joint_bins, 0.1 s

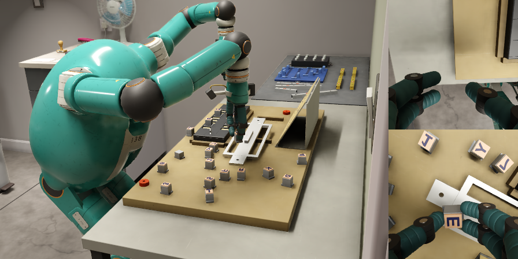R joints 111 60 -60 99 99 -103 -55, 510 -138 104, -1 1 -100, -52 86 1, 16, tips 0 -17 145, 12 16 146, -12 16 146. L joints 128 115 -78 132 -64 97 -49, 339 347 138, 1 0 -100, -10 -99 0, 27, tips 0 22 145, 12 -22 146, -12 -22 146. Torso joints 378. Base. Camera 806 -1202 539, -34 87 -36, 94 35 -6

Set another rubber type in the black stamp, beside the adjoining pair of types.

139 121 118 131 134 135 114 2 128 128 128 128 128 128 128 128 128 129 128 129 128 129 129 128 55 128 128 128 128 128 128 128 128 128 127 128 128 128
